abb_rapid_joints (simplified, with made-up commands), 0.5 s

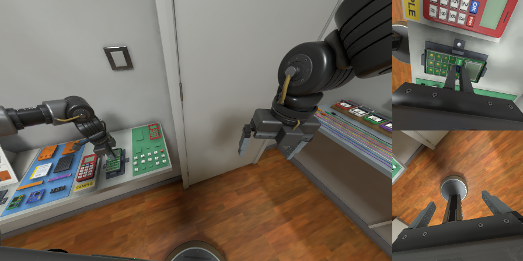R joints 136 27 -97 134 -70 39 -159, 353 -158 320, 0 0 -100, 0 -100 0, 110. L joints 99 58 -115 98 -72 2 64, 488 454 46, 0 0 -100, 91 41 0, 10. Torso joints 825. Camera 132 6 597, 72 5 -69, 7 -100 0
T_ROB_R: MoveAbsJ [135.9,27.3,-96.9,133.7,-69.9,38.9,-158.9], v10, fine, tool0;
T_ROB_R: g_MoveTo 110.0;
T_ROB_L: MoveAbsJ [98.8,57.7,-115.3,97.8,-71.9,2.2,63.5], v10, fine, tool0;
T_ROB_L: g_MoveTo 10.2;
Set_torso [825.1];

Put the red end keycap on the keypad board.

T_ROB_R: MoveAbsJ [136.1,27.3,-96.9,133.6,-70.0,39.1,-159.0], v10, fine, tool0;
T_ROB_L: MoveAbsJ [100.7,57.4,-116.7,98.3,-72.0,3.2,63.9], v20, fine, tool0;
T_ROB_L: g_MoveTo 20.3;
Set_torso [824.3];
